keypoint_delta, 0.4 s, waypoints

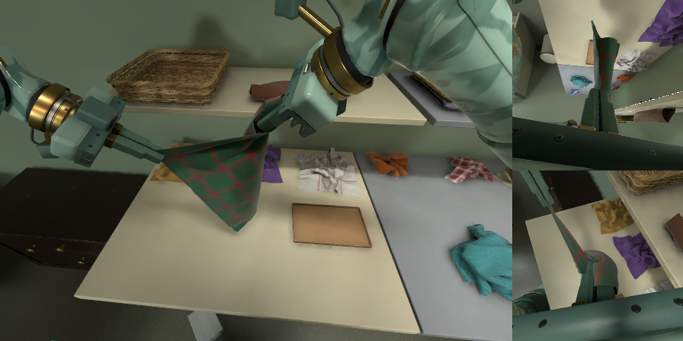R 18 178 284, -55 74 38, 31 -24 92, 2. L -177 236 268, 73 67 9, 4 -17 98, 2. Base. Head 6 46. Camera 1409, 0 72 70, 100 0 0

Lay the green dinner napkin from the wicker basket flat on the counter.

R503504502497501492499499500 L500500500500501496500499504 B500500500
